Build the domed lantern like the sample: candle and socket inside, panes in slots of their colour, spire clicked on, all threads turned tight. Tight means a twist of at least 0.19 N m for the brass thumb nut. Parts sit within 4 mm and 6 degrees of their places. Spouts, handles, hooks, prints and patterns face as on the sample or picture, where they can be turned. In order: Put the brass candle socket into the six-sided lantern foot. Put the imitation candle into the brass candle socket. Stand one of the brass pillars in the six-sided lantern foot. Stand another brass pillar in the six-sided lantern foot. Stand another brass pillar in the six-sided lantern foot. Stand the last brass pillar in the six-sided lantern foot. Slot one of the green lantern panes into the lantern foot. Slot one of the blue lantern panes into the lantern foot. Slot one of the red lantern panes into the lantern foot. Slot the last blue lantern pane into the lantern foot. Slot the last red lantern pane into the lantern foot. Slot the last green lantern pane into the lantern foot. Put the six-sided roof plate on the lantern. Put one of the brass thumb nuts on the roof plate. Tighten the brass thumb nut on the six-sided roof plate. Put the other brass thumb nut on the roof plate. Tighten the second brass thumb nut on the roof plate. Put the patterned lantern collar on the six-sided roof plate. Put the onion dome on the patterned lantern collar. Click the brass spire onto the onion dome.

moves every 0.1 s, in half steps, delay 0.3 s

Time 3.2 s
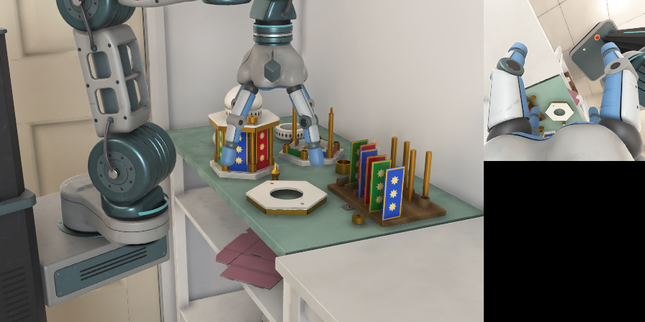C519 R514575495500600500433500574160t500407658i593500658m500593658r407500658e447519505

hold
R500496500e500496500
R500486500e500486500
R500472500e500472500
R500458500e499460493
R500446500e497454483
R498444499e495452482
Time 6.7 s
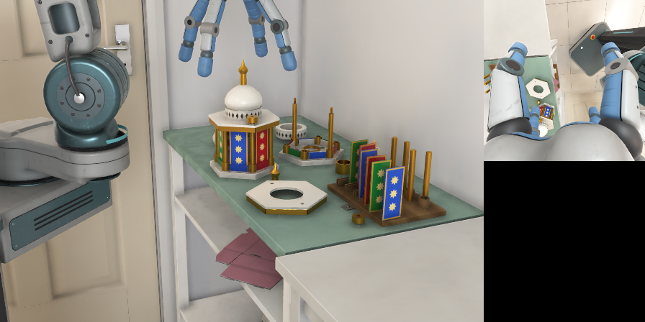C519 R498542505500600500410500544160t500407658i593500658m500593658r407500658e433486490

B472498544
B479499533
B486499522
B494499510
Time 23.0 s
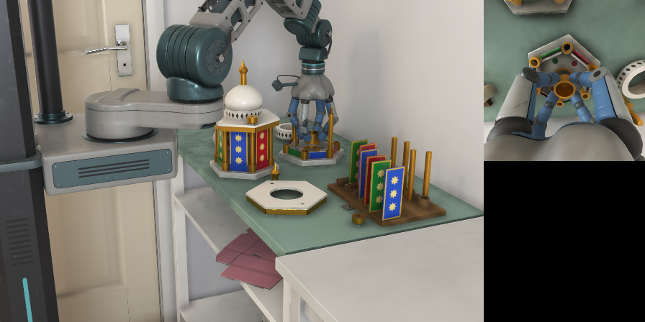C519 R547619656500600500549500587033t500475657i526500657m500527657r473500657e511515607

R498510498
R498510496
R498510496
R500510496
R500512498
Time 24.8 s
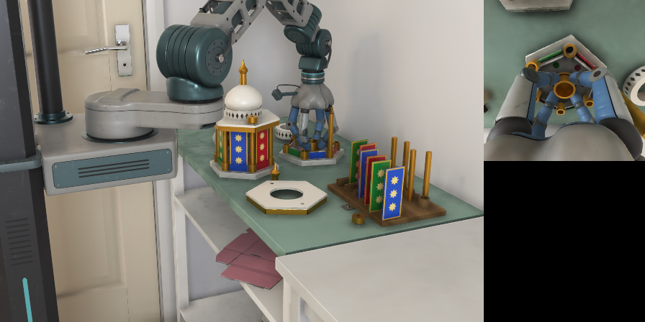C519 R547625655500600500549500587033t500475657i526500657m500527657r473500657e512517608

Rt500506497i491500496m499490496r510500496
Rt500500499i500500499m500499500r499500500
Rt500498500i502500500m500502500r498500500
Rt500496500i504500500m500504500r496500500
Rt500490500i510500500m500510500r490500500
Rt500489500i510500500m500510500r490500500
Rt500493500i506500500m500506500r494500500
Rt500498500m500501500r499500500
R500494500t500505500i496500500m500495500r505500500
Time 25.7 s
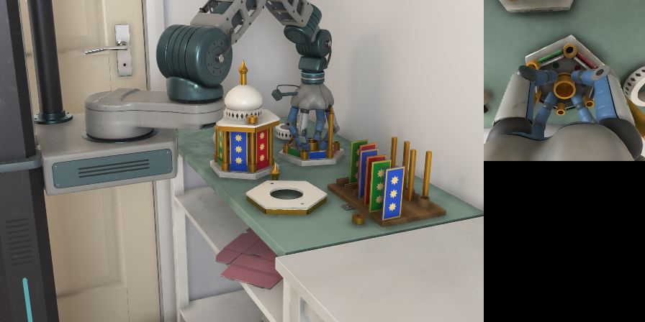C519 R547625655500600500549500587047t500467657i532500657m500534658r466500657e512517608

R500486500
R500470500t500505500m500495500r505500500
R500452500t500504500i496500500m500495500r505500500
R500432500t500502499m500496499r503500499
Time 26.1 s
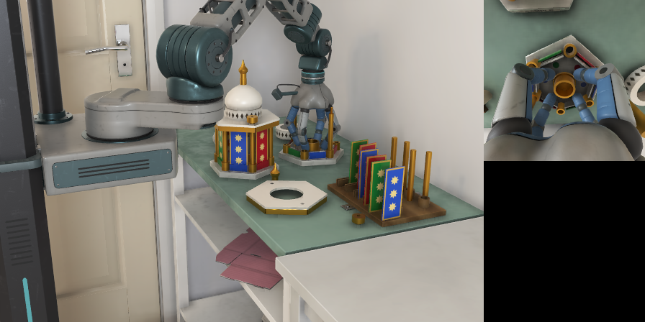C519 R547624655500600500549500587051t500465657i535500657m500535658r465500657e512517608

R500412500t500506498i491500498m500490497r509500497
R504402498500502500500t500502499i498500499m500496499r503500499
R511400493500506500500t500505498i492500497m500491497r509500497
R521412484500510502500t500499500i499500500m500499500r500500501
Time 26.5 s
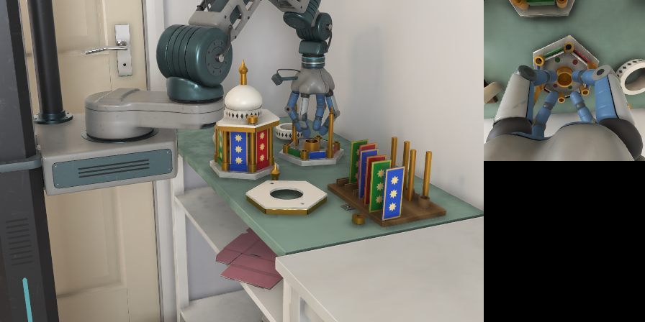C519 R547613655501600500549500587041t500470657i531500657m500530657r470500657e510512605

R536432475500510502500t500503499i492500498m500494498r506500498
R555458464498512500500t500497502i505500502m500506502r494500502
R570478454498512500500
R577494442500514500500
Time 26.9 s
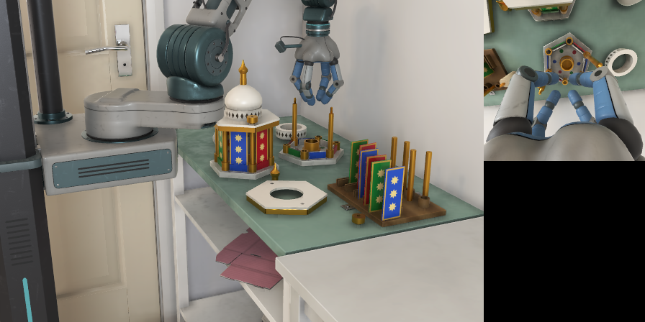C519 R550593653500600501553499585031t500473655i525500655m500523655r476500655e507504600

R578508432500514500500e537522469
R572516426500514500500r499500501e537522467
R567516421500514500500
R556522428500514500500
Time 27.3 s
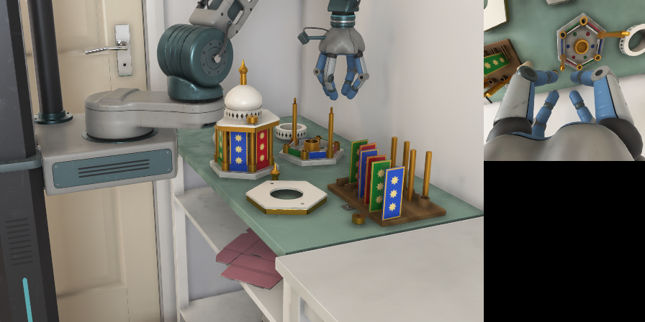C519 R565589642500600500561500579038t500471657i529500657m500528657r471500657e513504595

R545536439500512500500
R532548456500510498500
R518556475500506498500
R507550491
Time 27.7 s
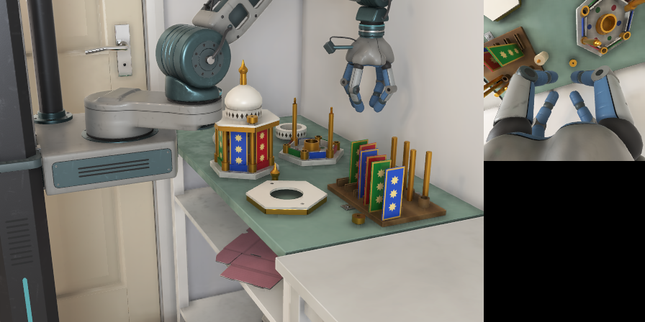C519 R578593626499600500569500573039t500471657i529500657m500529657r470500658e520508589

R502538498
R500526498
R498514500
R498508500
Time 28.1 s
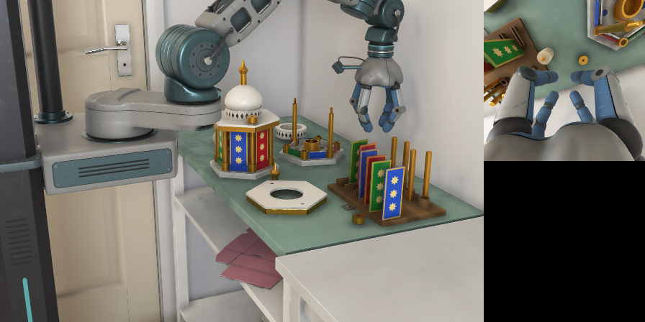C519 R582604622500600500571500570039t500471657i529500657m500529657r470500658e524512587

R500506502
hold
R500502500
hold
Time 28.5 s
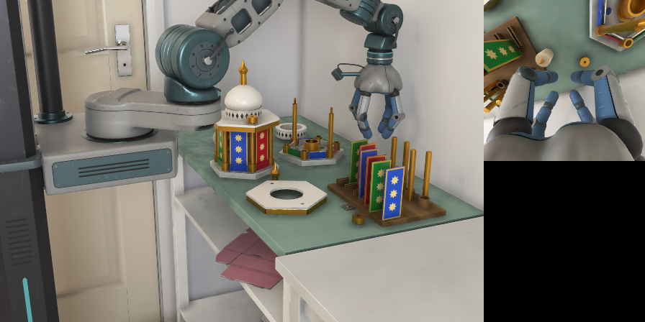C519 R581607622500600500571500570039t500471657i529500657m500529657r470500658e525513587

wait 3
R500492500
R500480500
R498464498500498500500
R495452494500496500500
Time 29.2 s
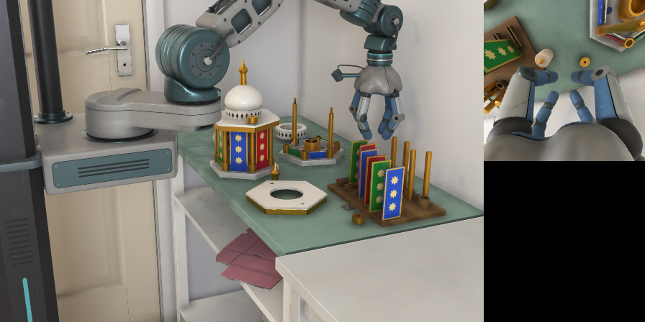C519 R581608622500600500571500570039t500471657i529500657m500529657r470500658e525514587

R489456487500494500500
R482468478500494500500
R471484468500494500500
R465496459500492500500
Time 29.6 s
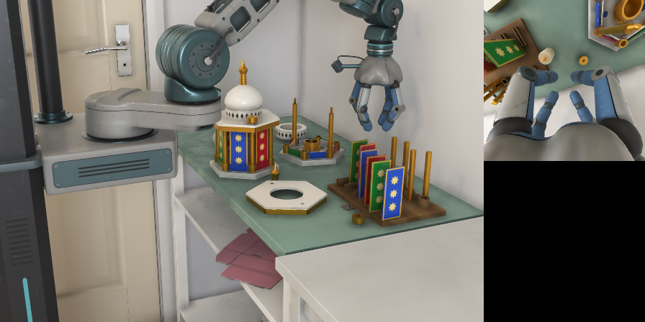C519 R581601621500600500570500571039t500471657i529500657m500529657r470500658e523510586

R467508463500492502500e479488468
R474520472500492502500e486498475
R483534483500494502500
R491540491500496500500
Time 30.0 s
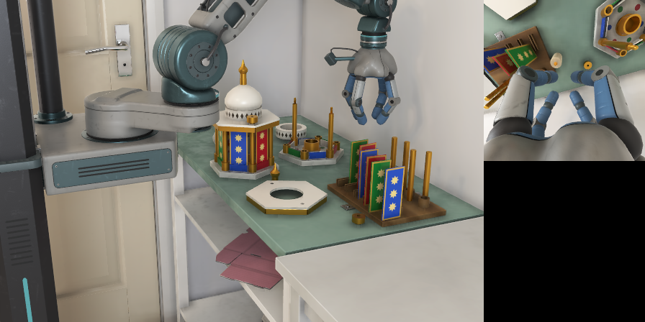C519 R576597615501600500567499575039t500471657i529500657m500529657r470500658e517505580

R496536498500496500500
R498526498
R500516500
R500510500
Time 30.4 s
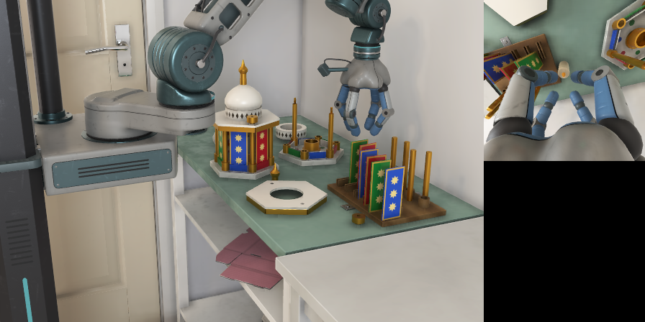C519 R572603610500600500563500578039t500471657i529500657m500529657r470500658e516505577

hold
R500502500
R500502500
hold
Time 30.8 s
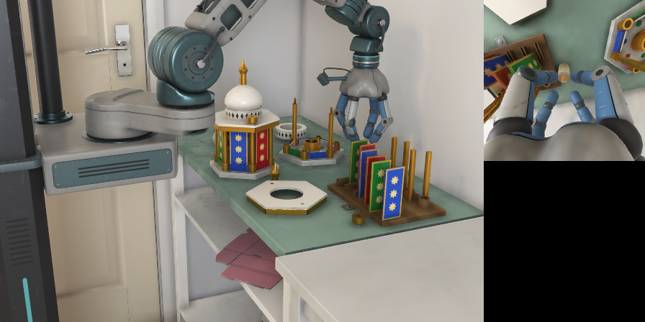C519 R571607610500600500562500578039t500471657i529500657m500529657r470500658e517507578

hold
hold
hold
R500510500
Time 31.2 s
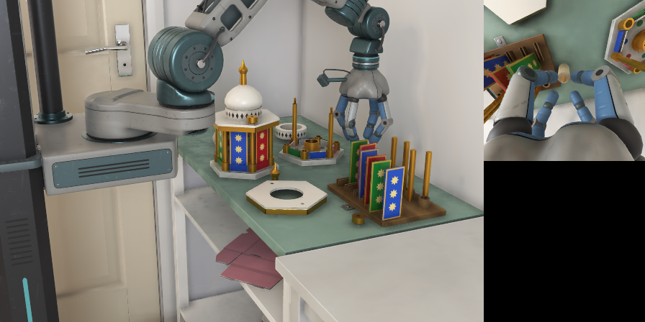C519 R571607610500600500562500578039t500471657i529500657m500529657r470500658e517507578

R500522500
R500536500
R500542502
R500542502
R500536500
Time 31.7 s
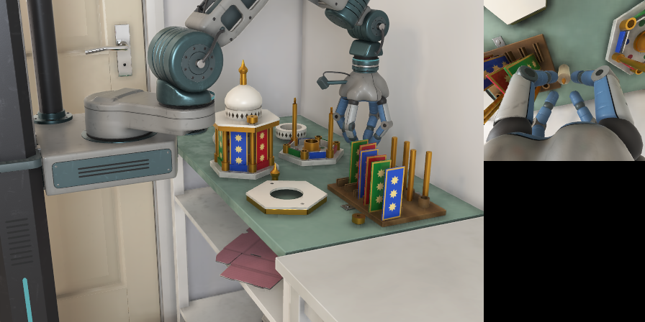C519 R571610610500600500562500578039t500471657i529500657m500529657r470500658e518508578

R500528500
R500518500
R500510500
R500504500
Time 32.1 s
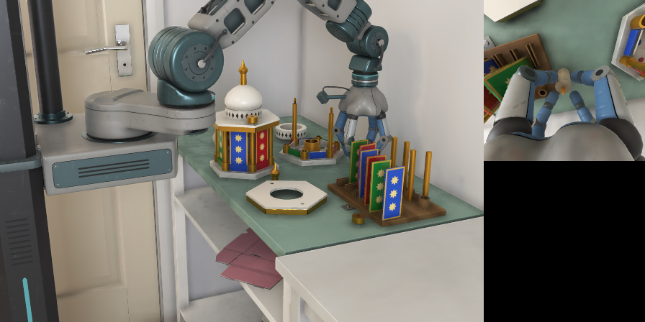C519 R571618611500600500562500578039t500471657i529500657m500529657r470500658e521512580

hold
hold
Rt500504501i496500501m500496501r505500500
hold
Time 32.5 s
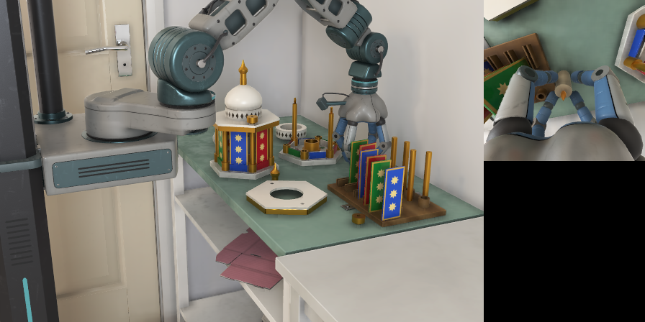C519 R571621610500600500562500578039t500471657i529500657m500529657r470500658e522513580

Rt500505500i496500500m500496500r506500500
Rt500506500i494500500m500494500r506500500
Rt500506500i494500500m500494500r506500500
Rt500503500r506500500
Rt500503498i497500498m500496498r504500498
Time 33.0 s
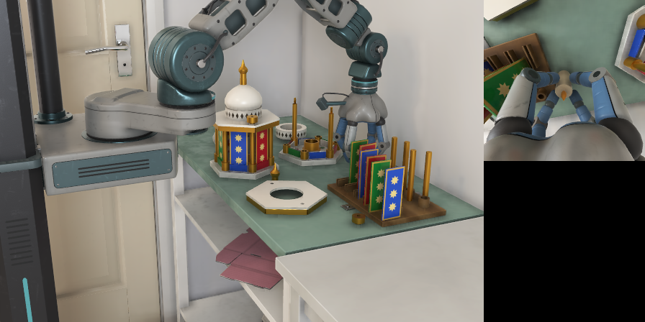C519 R571621610500600500562500578031t500475658i526500658m500525658r475500658e522513580

Rt500506496i492500495m500491495r509500495
Rt500509495i487500493m500487493r513500493
hold
hold
